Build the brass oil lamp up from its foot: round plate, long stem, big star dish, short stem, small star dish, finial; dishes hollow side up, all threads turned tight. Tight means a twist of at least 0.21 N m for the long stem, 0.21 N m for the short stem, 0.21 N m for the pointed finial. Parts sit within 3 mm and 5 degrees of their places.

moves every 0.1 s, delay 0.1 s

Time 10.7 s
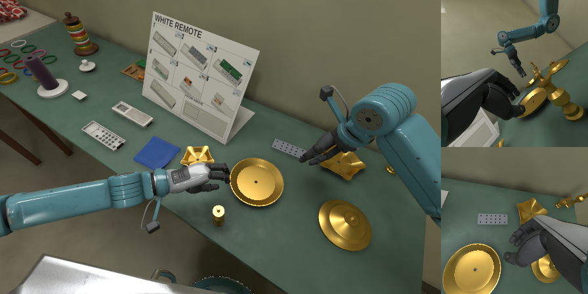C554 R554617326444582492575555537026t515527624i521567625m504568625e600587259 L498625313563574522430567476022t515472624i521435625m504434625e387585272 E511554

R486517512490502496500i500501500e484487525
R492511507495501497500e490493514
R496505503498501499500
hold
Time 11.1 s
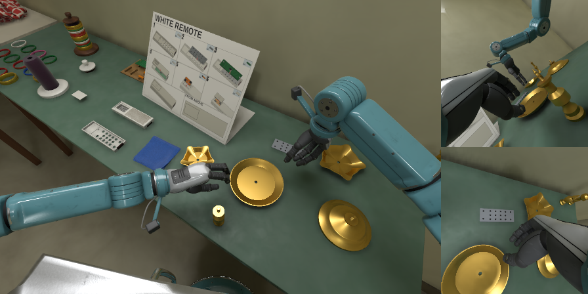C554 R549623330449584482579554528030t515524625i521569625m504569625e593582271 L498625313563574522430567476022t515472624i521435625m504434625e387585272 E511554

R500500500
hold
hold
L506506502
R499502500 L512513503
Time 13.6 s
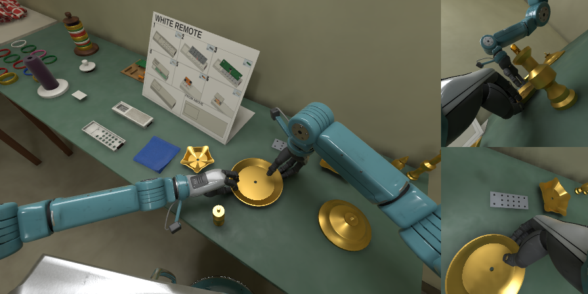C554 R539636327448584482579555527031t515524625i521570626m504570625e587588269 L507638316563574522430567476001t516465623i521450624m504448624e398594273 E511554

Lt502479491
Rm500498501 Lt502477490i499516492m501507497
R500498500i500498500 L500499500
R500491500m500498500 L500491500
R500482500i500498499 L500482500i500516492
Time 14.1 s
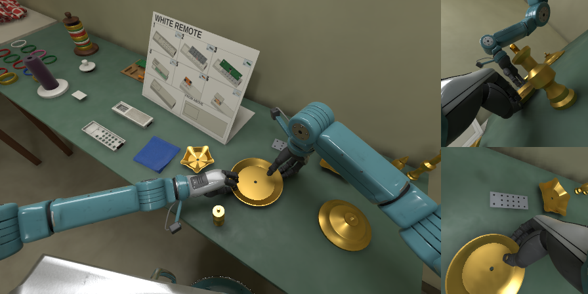C554 R539636327448584482579555527031t515524625i521570626m504570627e587588269 L507638316563574522430567476000t515464623i519452624m505450623e398595273 E511554

R500476500 L501476500
R501475499m500498499e508486508 L502475499
R503473498e515479510 L503473498
R506470497m500498498e518475509 L506470497
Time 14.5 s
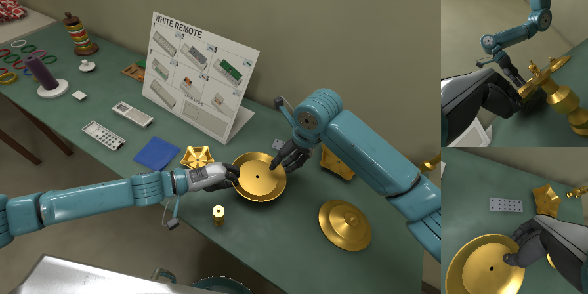C554 R540626326448584483579554527030t515524625i521570625m504570626e588585271 L508628315563574522430567476000t515465623i520452624m505451623e396591275 E511554

R513471493i500498500e524473504 L514471492
R522473488e531472497 L522473487
R530481483e536474489 L530481483
R534489481e537476482 L534489481
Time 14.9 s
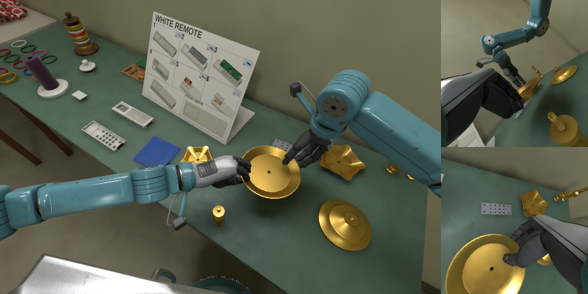C554 R547614323448584483579554528030t515524625i521569625m504569625e599574272 L515616312563574522430567476000t515465623i520452624m505451623e396589279 E511554

R536495480i500498500e534483476 L536495480
R536497480 L537498480t503476490i499515493e533519500
R536499480 L537500480
R536499480 L536499480
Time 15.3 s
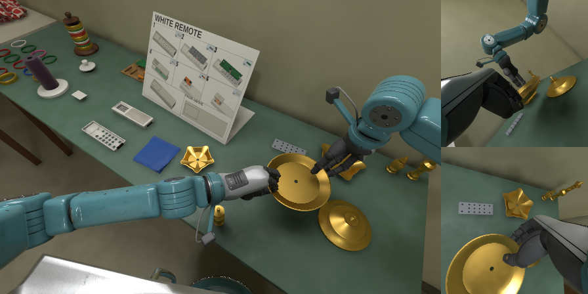C554 R562612314448584483579555527031t515524625i521570626m504570625e613567262 L530614303563574522430567476000t516465623i520452624m505451623e409597280 E511554

R536500480 L536500480
R536500480i499497499 L536500480
R536500480 L536499480
R536499480 L536499480
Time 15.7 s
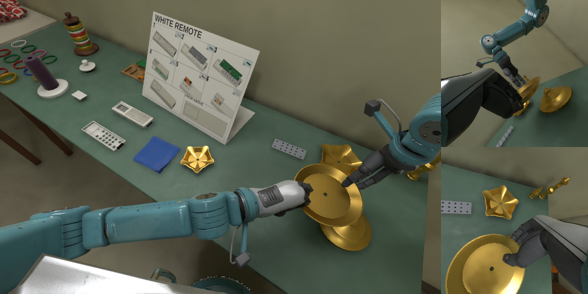C554 R578613306448584483579555527030t515524625i521569625m504570625e623563248 L546614295563574522430567476000t516465623i520452624m505451623e424605276 E511554

R535499481m500497500 L535500480
R532500482 L532500482e533506491
R523504487 L523504488
R513507493i500498499 L513507493
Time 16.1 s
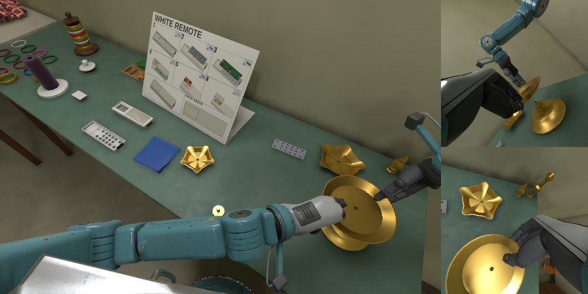C554 R592613298448584483579555527030t515524625i521569625m504569625e629557235 L560614287563574522430567476000t516465623i520452624m505451623e439609271 E511554

R505506497i501498499 L505506496
L502503499
L501501500
R500500500i500498500 Lt504475489
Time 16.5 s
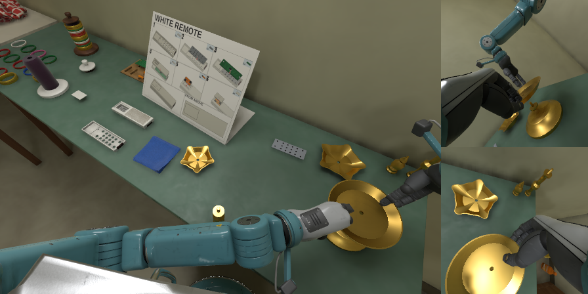C554 R594615296448584483579555527030t515524625i521569625m504569626e630555231 L562617285563574522430567476000t516465623i520452624m505451623e443609269 E511554

hold
hold
R500506500 L501506500
R501511500 L501511500
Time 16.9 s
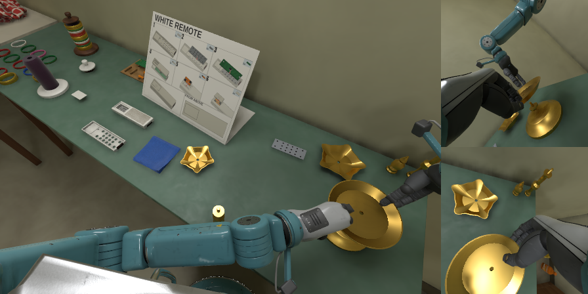C554 R594615296448584483579555527030t515524625i522569625m504569626e630555231 L562617285564574522430567476000t516465623i520452624m505451623e443609269 E511554

R501512499i499498500m501498499 L501512500
R500509499 L501509500
R500506500 L500506500
hold
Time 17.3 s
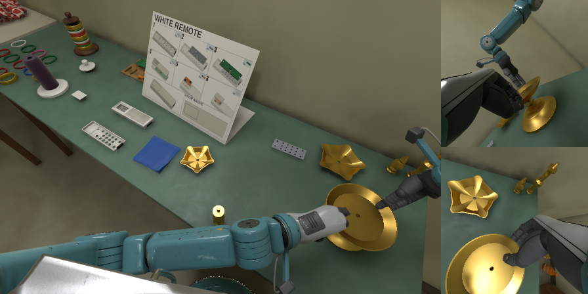C554 R595620296448584483579555527030t515524625i521569626m505570625e630557231 L563622285563574522430567476000t516465623i520452624m505451623e443610267 E511554

Rm500498499
L500500500
Ri500498500m499498499
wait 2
R499501500 L500501500
R500503500 L500503500
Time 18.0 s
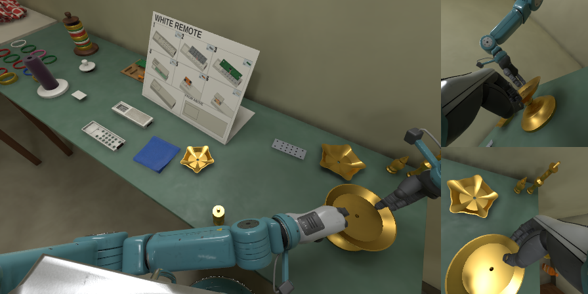C554 R595620296448584483579555527030t515524625i521569626m504569625e630557231 L563622285563574522430567476000t516465623i520452624m505451623e443610266 E511554

R500503500 L501504500
R500502500 L501503501
R499501500i501498499 L500501501
R499501500 L499501500
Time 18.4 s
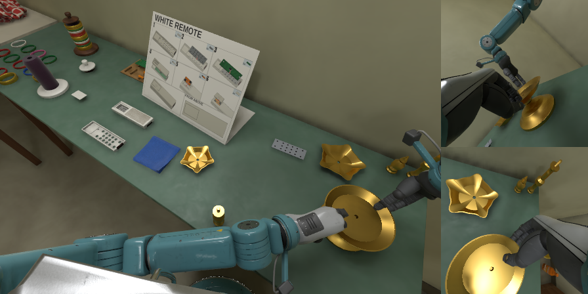C554 R595621296448584483579555527030t515524625i521569626m504569625e630558231 L563623285564574522430567476000t516465623i520452624m505451623e443611266 E511554

R499501500 L500501499
L500501499
R500500499
R501501500m501498500 L501501500
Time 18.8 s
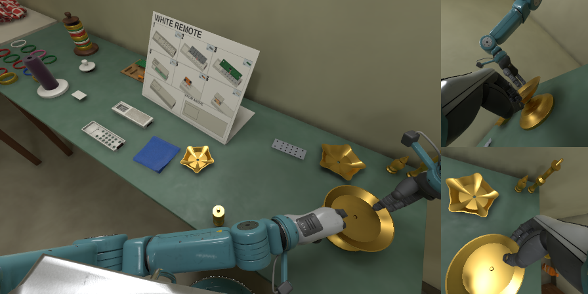C554 R595622296448584482579555527030t515524625i522569625m504569625e630558231 L563624285563574522430567476000t516465623i520452624m505451623e443611265 E511554

R500503500i499498500 L501503500
R500505500 L500505500
R500506500 L500506500
R500506500 L500507500
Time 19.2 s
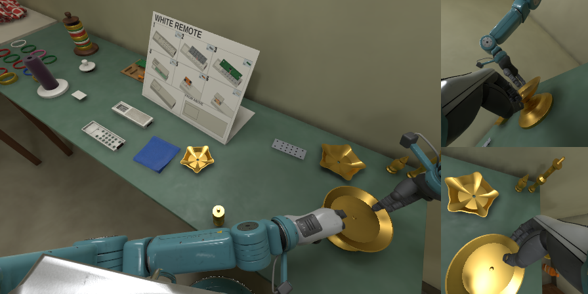C554 R595623296448584483579555527030t515524625i521569626m505570626e629558231 L563625285564574522430567476000t516465623i520452624m505451623e443611264 E511554

R499504500i500498499 L500505500
hold
Rm500498499
R500500500
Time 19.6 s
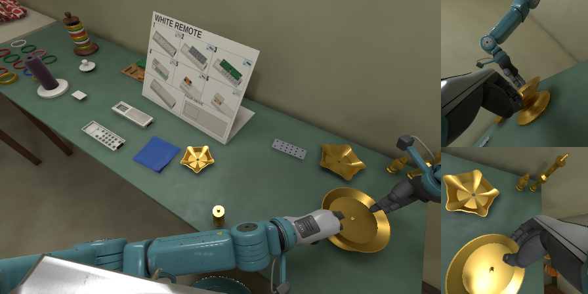C554 R595625297448584483579555527030t515524625i521569625m505569625e629559232 L563627285564574522430567476000t516465623i520452624m505451623e443611263 E511554

hold
Rm499498499
E498500
E482498
Rm500499500 E452494
E419489
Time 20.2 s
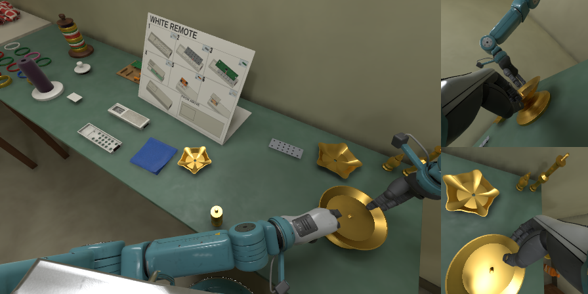C553 R592626300449584480578555531029t515524625i521569625m504569625e629559237 L560627288563574525431567473000t516465623i520452624m505451623e442611261 E509553

Ri500499500 E395486
E388485
E399487
E427491
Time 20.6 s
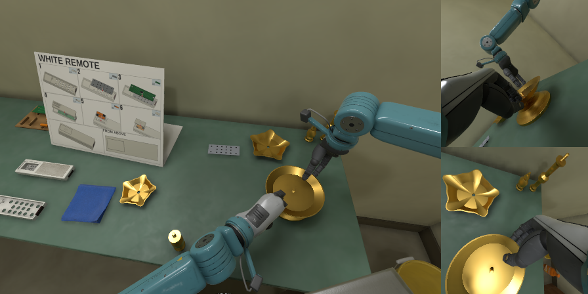C550 R554627333462584461558555561030t515524625i521569625m504569625e615560291 L531628308546574549449567446000t516465623i520452624m505451623e435612234 E483550

Rm501499500
hold
Ri499499501
Rm500499500
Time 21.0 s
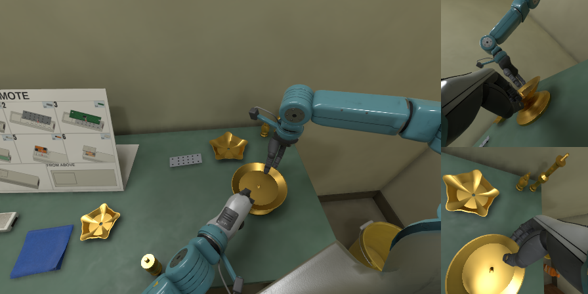C549 R534627342470584454545555571030t515524625i521569625m505569625e601561312 L516629313536574557460567438000t516465623i520452624m505451623e436613221 E473549

Ri500499500
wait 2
R504499506 Lt502487496i499508497m500503499
R508498512 Lt499500500i500501500m500501500
R509492514i500500499m499500500 Lt500501500i500499500m500499500
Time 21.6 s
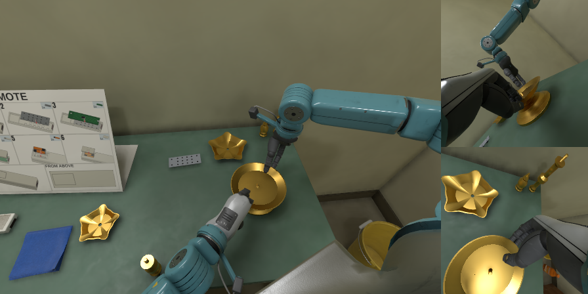C549 R535627343471584454545555571029t515524625i521568626m504569625e601560313 L516629313536574557460567438000t516465623i520451625m505451623e436613221 E472549

R508484513i500501500m500501500 Lt500501500i500499500m500498500
R510473516501498500500m500501500 Lt500501500i500497500m500497500
R511465520503495501500t500498500i500503500m500503500 L500499499t500502500m500497500
R510463521505491502500t500492500i500508500m500508500 L496492494t500508500i500486500m500488501
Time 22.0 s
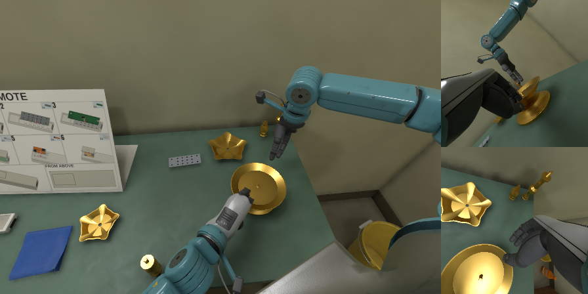C549 R539618350471584454543554572030t515524625i521569625m504569625e602557313 L516629313536574557460567437004t516467623i520449625m505448623e436613221 E472549

R507465519508487503500 L491484487t500511501i501481500m500487501
R505470517509485504500 L483481481t500507501i501485500m499486501
R504477515509485504500 L478483479t499502501m499492501
R504483515509485504500 L478486486
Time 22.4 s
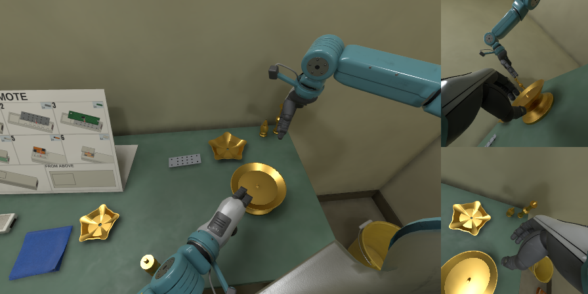C549 R542604358475588459525547585045t515517625i521577625m504577625e605552311 L510622307536574557460567437029t516477624i521432625m505434625e430612218 E472549

R504487516509484503500 L481489494
R505492516509483503500 L488493499
R504495515509483503500 L494497500m500499500
R504498515509484503500 L499499500
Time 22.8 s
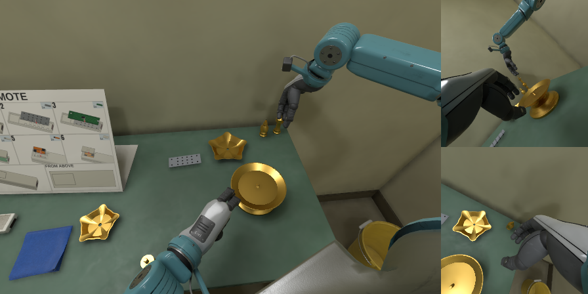C549 R544600365480592466502535594046t515516625i521577625m504577625e608549309 L504618304536574557460567437030t515476625i521431625m504431625e422611216 E472549

R504499515508484502500
R504500515508484502500
R504500516508483502500
R504500515508483501500 L500500500
